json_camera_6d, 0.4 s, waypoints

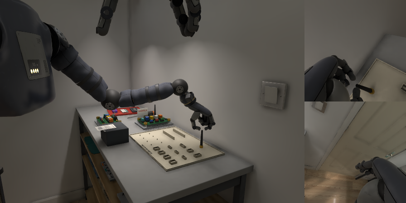R -9 -104 288, 0 98 22, 100 -2 6, 96, tips 15 -12 123, 21 106 124, 4 106 125, -13 107 122, -28 104 102. L 224 131 928, 0 98 22, -100 1 -6, 7, tips 17 -31 106, 18 -63 108, 7 -43 74, -10 -40 66, -22 -39 60. Base. Camera 414, 0 -98 -21
{"right": {"position": [-0.009, -0.104, 0.288], "rotation": [-0.064, -0.215, 0.975, 0.998, -0.017, 0.062], "gripper": 0.096, "thumb": [0.015, -0.012, 0.123], "index": [0.021, 0.106, 0.124], "middle": [0.004, 0.106, 0.125], "ring": [-0.013, 0.107, 0.122], "little": [-0.028, 0.104, 0.102]}, "left": {"position": [0.224, 0.131, 0.928], "rotation": [0.059, 0.215, -0.975, -0.998, 0.014, -0.057], "gripper": 0.007, "thumb": [0.017, -0.031, 0.106], "index": [0.018, -0.063, 0.108], "middle": [0.007, -0.043, 0.074], "ring": [-0.010, -0.040, 0.066], "little": [-0.022, -0.039, 0.060]}, "base": [0.000, 0.000, 0.000]}

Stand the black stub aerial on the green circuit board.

{"right": {"position": [-0.010, -0.104, 0.288], "rotation": [-0.064, -0.215, 0.975, 0.998, -0.017, 0.062], "gripper": 0.096, "thumb": [0.015, -0.012, 0.123], "index": [0.021, 0.106, 0.124], "middle": [0.004, 0.106, 0.125], "ring": [-0.013, 0.107, 0.122], "little": [-0.028, 0.104, 0.102]}, "left": {"position": [0.224, 0.142, 0.931], "rotation": [0.059, 0.214, -0.975, -0.998, 0.016, -0.057], "gripper": 0.007, "thumb": [0.017, -0.031, 0.106], "index": [0.018, -0.063, 0.108], "middle": [0.006, -0.044, 0.074], "ring": [-0.010, -0.040, 0.066], "little": [-0.021, -0.039, 0.060]}, "base": [0.000, 0.000, 0.000]}
